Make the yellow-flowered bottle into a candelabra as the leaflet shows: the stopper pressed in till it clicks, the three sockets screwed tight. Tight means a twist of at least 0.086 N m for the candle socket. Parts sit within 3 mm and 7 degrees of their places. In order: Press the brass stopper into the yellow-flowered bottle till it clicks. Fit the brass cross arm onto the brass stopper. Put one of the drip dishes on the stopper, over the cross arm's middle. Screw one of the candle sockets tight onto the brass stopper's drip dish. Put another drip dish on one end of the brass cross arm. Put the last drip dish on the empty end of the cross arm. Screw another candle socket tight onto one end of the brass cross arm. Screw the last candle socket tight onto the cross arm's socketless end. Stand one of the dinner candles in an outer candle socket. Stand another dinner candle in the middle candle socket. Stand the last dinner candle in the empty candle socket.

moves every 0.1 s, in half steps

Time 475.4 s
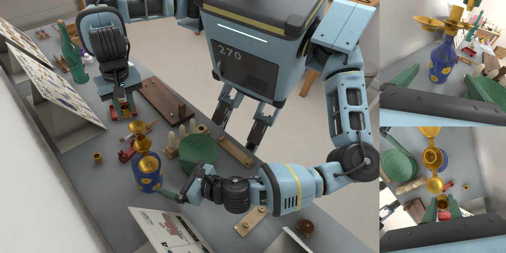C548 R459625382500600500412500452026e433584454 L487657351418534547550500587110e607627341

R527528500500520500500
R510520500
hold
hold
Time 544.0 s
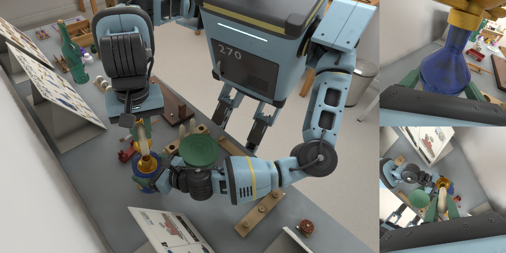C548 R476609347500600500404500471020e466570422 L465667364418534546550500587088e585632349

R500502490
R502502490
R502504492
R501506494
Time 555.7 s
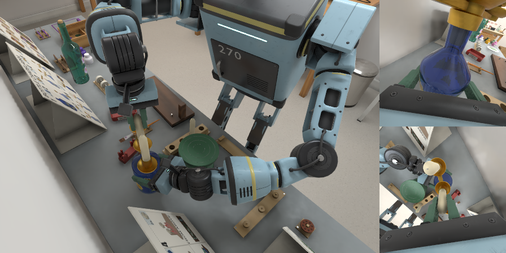C548 R471617362500600500405500470020e448574435 L465667364418534546549500587088e586632348

hold
hold
R500502500500500498517
hold
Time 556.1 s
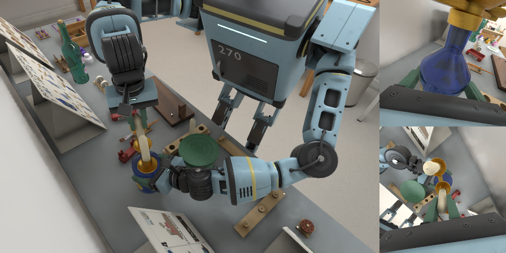C548 R471618362500600500405500470028e448574436 L465667364418534546549500587088e586633348

R500502500500500500500
hold
R500496500
R500484500
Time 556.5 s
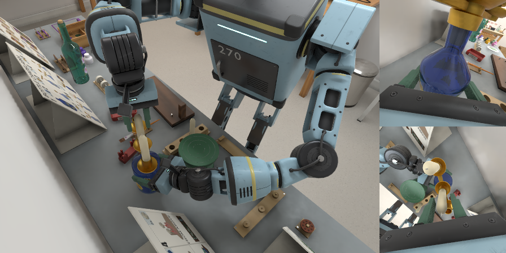C548 R470617362500600500405500470037e448574436 L465667364418534546549500587088e586633348

R500464500
R500438498
R502418500
R506404508
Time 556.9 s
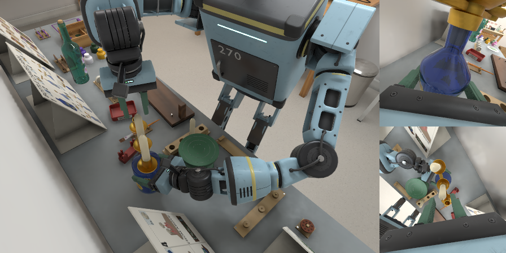C548 R471603362500600500405500470037e450567435 L465667364418534546549500587088e586633348

R516406520e515436516
R533440543e494448533
R548482565e473476541
R551528570e464504538
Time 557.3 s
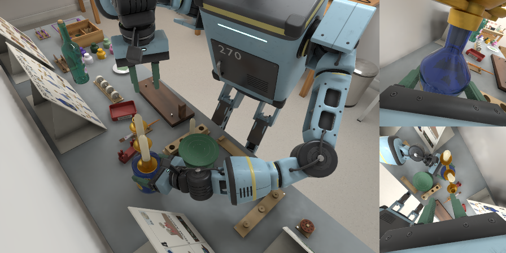C548 R479593373499600500405499470037e449558441 L465667364418534546550500587088e585632348

R548558565
R545576559
R544582556
R542586554
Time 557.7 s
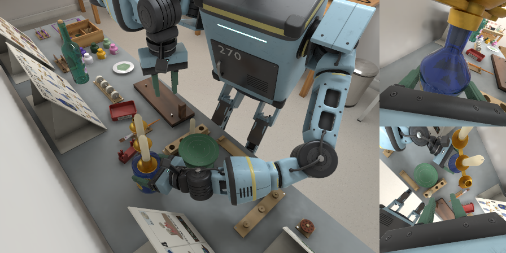C548 R488610386499600500405499470037e442563447 L465667364418534546550500587088e586633348

R540584553
R539584553
R539584553
R539584551
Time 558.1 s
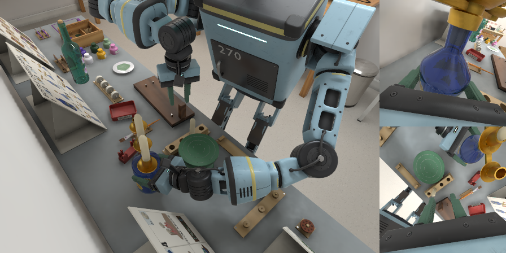C548 R497628398500600500405500470037e438571449 L465667364418534546550500587088e586633348

R539584551500500500500
R539584551
R536582548
R531580541
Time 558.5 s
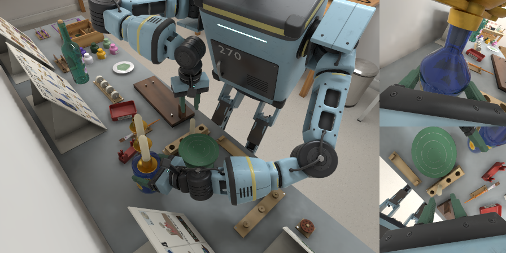C548 R505646408500600500405500470037e438581447 L465667364418534546549500587088e586633348

R525576533
R514562520
R504542507
R500522502
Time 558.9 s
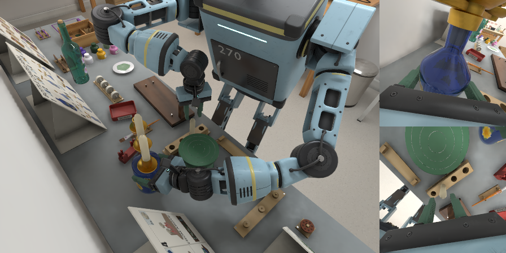C548 R507658412500600500405500470037e438589445 L465667364418534546549500587088e586633348

hold
hold
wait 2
R500514500
R500530502
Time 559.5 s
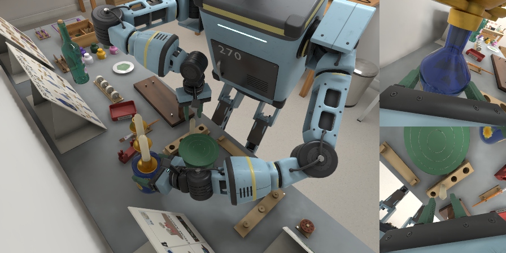C548 R507659412500600500405500470037e438591446 L465667364418534546549500587088e586633348

R500546502
R500552502500500502500
R500546502
R500536500
